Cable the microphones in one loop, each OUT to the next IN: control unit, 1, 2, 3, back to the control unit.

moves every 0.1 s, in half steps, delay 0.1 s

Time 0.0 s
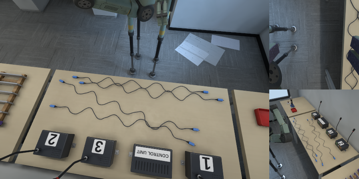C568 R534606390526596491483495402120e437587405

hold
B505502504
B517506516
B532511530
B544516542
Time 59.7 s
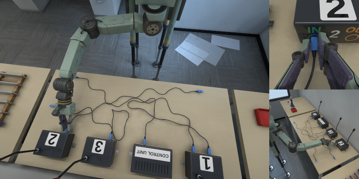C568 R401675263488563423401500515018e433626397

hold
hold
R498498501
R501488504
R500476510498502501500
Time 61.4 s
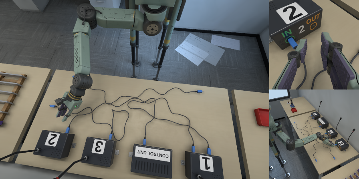C568 R397665278439557445433500574026e434613400

R481502528500542500500e505496465
R481502528502540499500
R482504527502540499500
R481506528502540499500
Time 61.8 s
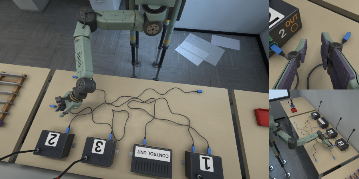C568 R394665284426557464457500590026e435613394

R482510527502542496500
R483512529502540496500
R485514527502542496500
R486516529501540494500
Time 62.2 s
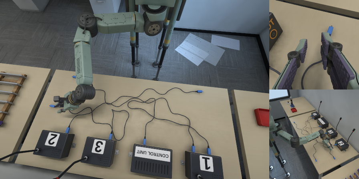C568 R390667289420559487484500599026e436615386

R489516527499540496500
R489516527499538496500
R494510516501524497500
hold
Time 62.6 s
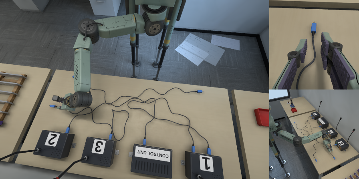C568 R387670295422561510512500599026e438618378

R500500500500502500500
hold
hold
R473504499
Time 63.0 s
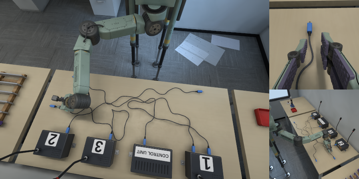C568 R387670296423562513517500599026e438619377

R446508499
R433514498
R439518496
R450522498
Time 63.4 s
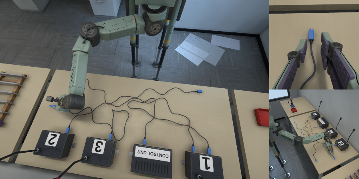C568 R378672296423562514517500599026e438620376

R460528499
R473530499
R486526500
R494518502
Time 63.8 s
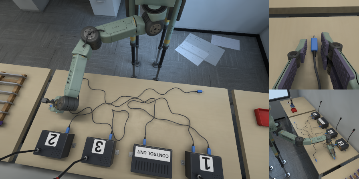C568 R370678295423562514517500599026e439624373

R498510501
R498504501
hold
R500502500500500500474
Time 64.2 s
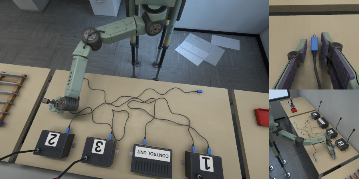C568 R369680296422562513517500599026e439626373

hold
hold
R499502498
hold
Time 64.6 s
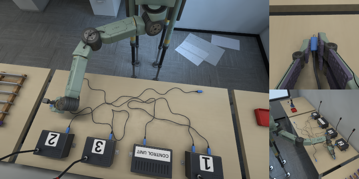C568 R369680296422562513517500599014e439626373

hold
hold
hold
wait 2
R500490500500494500500
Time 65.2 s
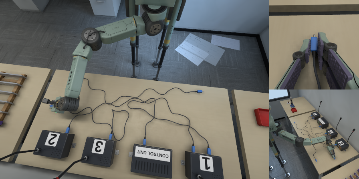C568 R369680296422562513517500599013e439626373

R499478498499488498500
R499470498499478496500
R501470497499468496500
R501472497499462496500
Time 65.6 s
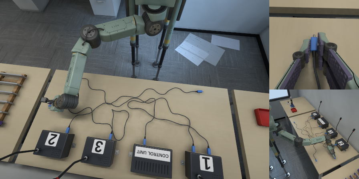C568 R369676295422563507508500600013e437623378

R502472496501460494500
R504472495501460494500
R505474494499460496500
R509478489501460497500
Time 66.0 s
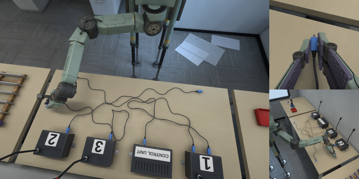C568 R369671294426565486481500598013e435618390

R514482485501462497500
R516490481501462497500
R520498479501460497500e498494533
R521504481500460500500
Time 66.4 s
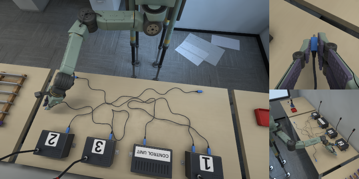C568 R372667292434567466455500589013e433617400

R521508481500460500500
R521512481498460501500
R518512480498460501500
R519512482498462501500
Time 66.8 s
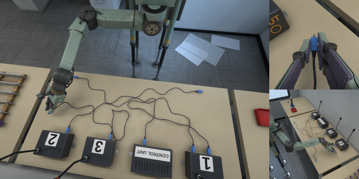C568 R376668287446567449431500573013e433618405

R519514482497462499500
R519514482496460501500
R515514480497460502500
R511512478497460502500
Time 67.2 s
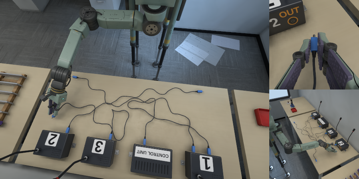C568 R380671284462565435414500551013e433622409

R508510473495460503500
R505510472494460502500
R502508472494462502500
R499506474497476502500
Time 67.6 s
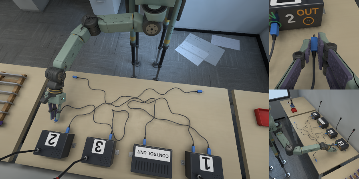C568 R382673278481563424403500524013e433632406

R500506476
R500504486
hold
hold
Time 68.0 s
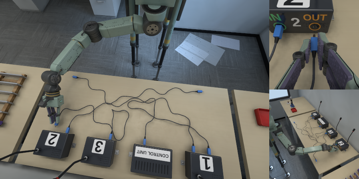C568 R382675274489562422401500514013e433637400

hold
R498498490
R498498480
R498500477
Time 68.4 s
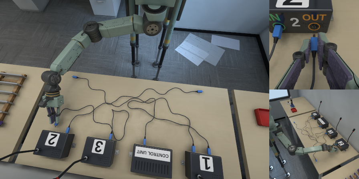C568 R381674273489561422401500514013e433637399

R496500481500500500500
R497498485
R498500487
R500500486
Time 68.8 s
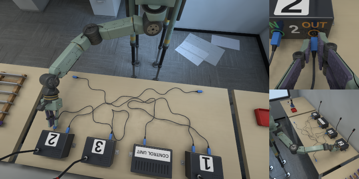C568 R381674269489562422401500514013e434637394

R500500486
R500500483
R501502480497500499500
R500502476496500501500
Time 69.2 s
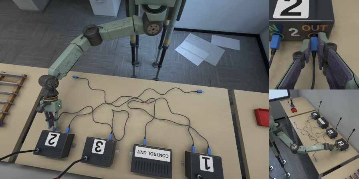C568 R381674267489562423401500514013e434636392

R502504474494500502500
R504504478
hold
hold
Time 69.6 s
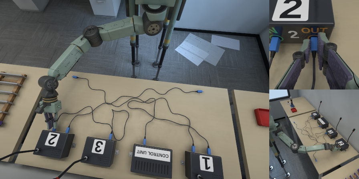C568 R381674266489562422401500514013e434637391

R502502492497500499500
R501500502498500501500
R499500503
R501500502
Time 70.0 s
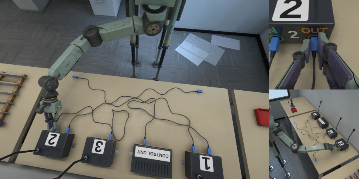C568 R381674266489562422401500514013e434637391

hold
hold
R501500502502500499513
R501500502
hold
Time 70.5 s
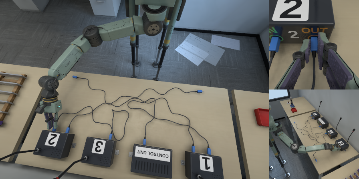C568 R381674266489562422401500514015e434637391

hold
hold
hold
R502488506
R503466515
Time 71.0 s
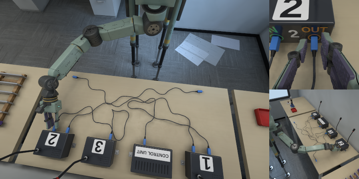C568 R381674266489562422401500514026e434636391

R506452533500508500500
R513452550500524500500
R522468563500534500500
R527482571500538500500
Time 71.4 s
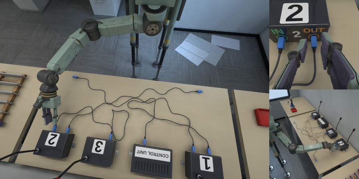C568 R382666273483562423402500522026e433629400

R530496574499540498500
R531504576501540497500e511446565
R531504573501540497500
R528502573501540497500
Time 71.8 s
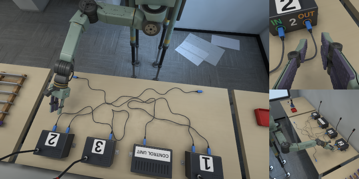C568 R388664288462562431412500548026e434614417

R530500574501542497500
R527500574502540499500
R528500573500540500500e508496529
R528500576500540500500e507496524
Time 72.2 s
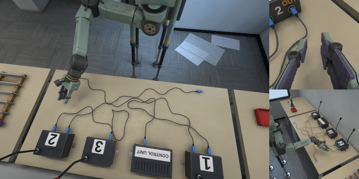C568 R395665303445562444429500570026e436613426

R530502574502542499500e505494521
R528506576501542497500e504496509
R531510576501542497500e503494505
R528510576502542499500
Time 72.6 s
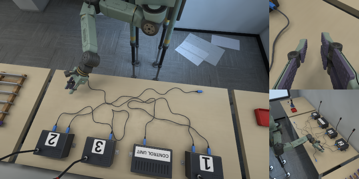C568 R401665319432562461451501587026e437612431

R531512576502542499500
R530514574502542499500
R527514571503542498500
R527516567503542498500
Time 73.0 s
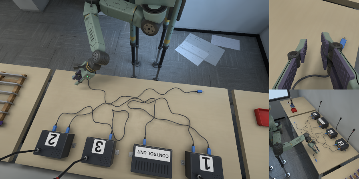C568 R407667334424562481477501597026e438612433

R524516556502542499500e494492470
R521514548502542499500e495472462
R514508534502532499500e497476468
R507504517502518499500
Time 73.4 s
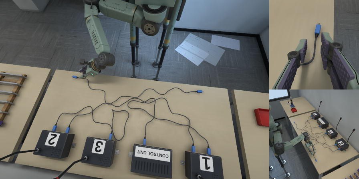C568 R412670346422562504506501600026e437610429

hold
R500500500502502499500
hold
R486502497502502499500
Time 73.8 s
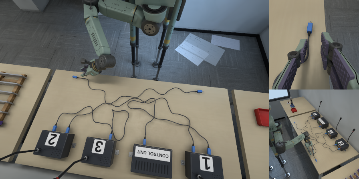C568 R413670349423562510514500599026e437609426

R461506496500504500500
R439512493499506498500
R435516494499506498500
R442520494500506500500
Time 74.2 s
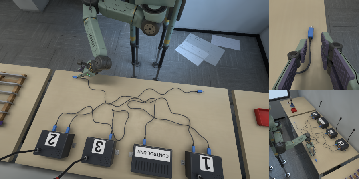C568 R406672348423563513516500599026e436610426

R456526496
R470530499500504500500
R481528501500506500500
R491522501
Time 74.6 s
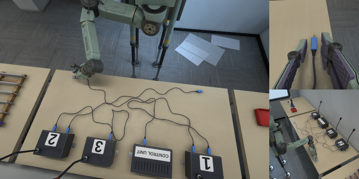C568 R396677347424563516520500598026e435613424

R496514501
R500506500
hold
R500502500
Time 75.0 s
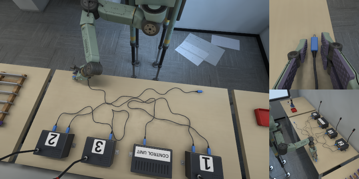C568 R395680347424563517522500598026e435615423

R500502500500500500474
hold
hold
hold
hold
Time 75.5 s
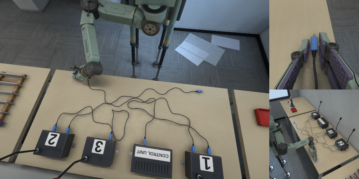C568 R395680347424563517522500598014e435615423

hold
hold
hold
R501476497500496500500
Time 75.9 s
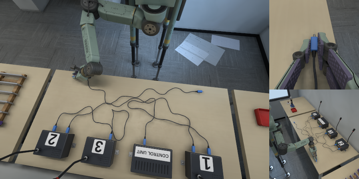C568 R395680347424563517522500598013e435615423

R504450492500490500500
R512430479500478500500
R522426465500466500500
R534428447500460500500
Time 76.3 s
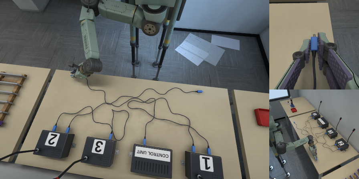C568 R396672345423563511514500599013e436610425

R540440435500460500500
R546452426500458500500
R550462421498458501500e505476489
R555472418498458501500e500486483
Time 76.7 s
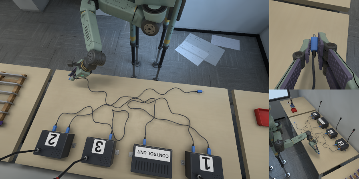C568 R404659333423563489486499599013e438603427

R556482415499458498500e497496478
R557494414499458498500e493506476
R555502418500460500500e492510471
R557510417500458500500e491514470
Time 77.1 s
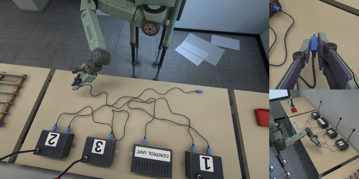C568 R415655316430563467458500591013e438602423

R556516415500458500500e490518468
R555522418499458498500e490522468
R556530420499458498500e490526465
R553534422497458499500e492526467
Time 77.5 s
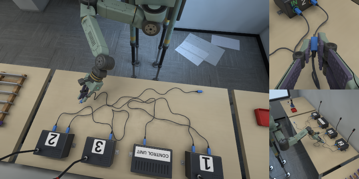C568 R427658298442563448433499574013e436605415

R551540423498458501500e490532465
R546544429500460500500
R540544438500460500500
R533542443499458498500
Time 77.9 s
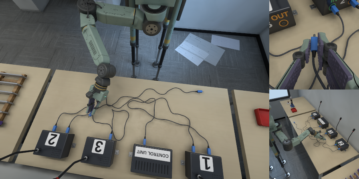C568 R438665283459563434414499552013e434611407

R526536446499458498500
R517528451502458499500e503494476
R511520456500462500500e506476474
R502510464499476498500e505484475
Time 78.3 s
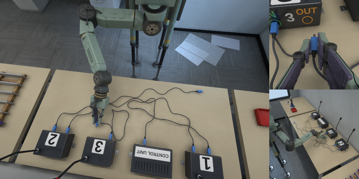C568 R444673271481563425403500524013e434614402

R495506472e503496476
R497504485e501502484
hold
hold
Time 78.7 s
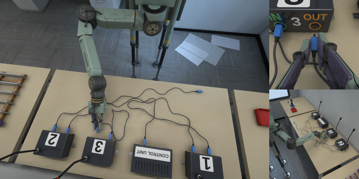C568 R444674265490563423401500513013e434612398

R498500501
R499500498
R496500491498500501500
R495500482498498501500
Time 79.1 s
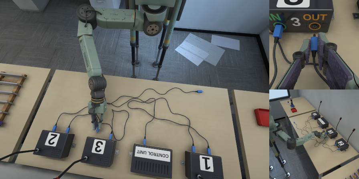C568 R444674265490563423401500514013e434612398

R494500477
R496500481
R499500484
R498500487
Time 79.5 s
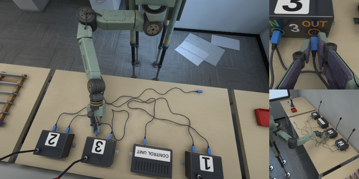C568 R443674261490562423401500513013e435612395

R498500487
R497500485
R497502482498500501500
R498502480
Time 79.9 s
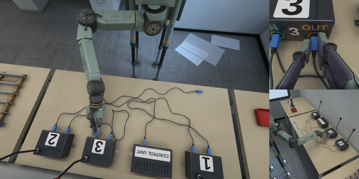C568 R443674259490563423401500513013e435612392

R497502475496500501500
R498504472
R498504480494500502500
R498504480494500502500
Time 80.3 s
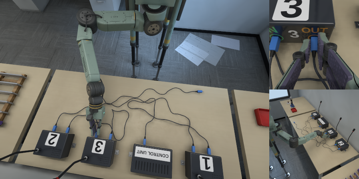C568 R443674257490563423401500513013e435613391

hold
hold
R499502491497500499500e501498494
R500500500500500500500e501492502
R499500503e499498503
